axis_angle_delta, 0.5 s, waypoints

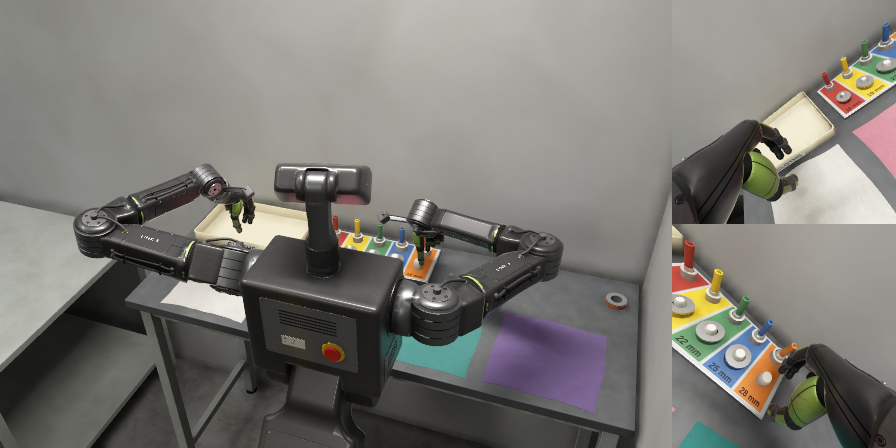R 499 -78 80, 0 -4 -100, 99 12 0, 45, tips 15 17 125, 23 77 125, 6 77 125, -10 40 66, -21 39 60. L 378 396 161, 0 0 -100, -100 1 0, 29, tips 15 -25 125, 24 -68 125, 6 -69 126, -10 -40 66, -21 -39 60. Base. Camera -885 -416 1172, 76 32 -57, 36 -93 -5

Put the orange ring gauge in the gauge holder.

right position: 1.5 -18.6 -0.1; rotation: -0.34 0.01 -0.94 12.0; gripper: 6.6; thumb: 0.0 -1.1 0.0; index: 0.0 1.1 0.0; middle: 0.0 1.1 0.0; ring: 0.0 0.0 0.0; little: 0.0 0.0 0.0
left position: 0.0 0.0 0.0; rotation: 0.94 -0.21 0.28 0.1; gripper: 2.9; thumb: 0.0 0.0 0.0; index: 0.0 0.0 0.0; ring: 0.0 0.0 0.0; little: 0.0 0.0 0.0
base: 0.0 0.0 0.0
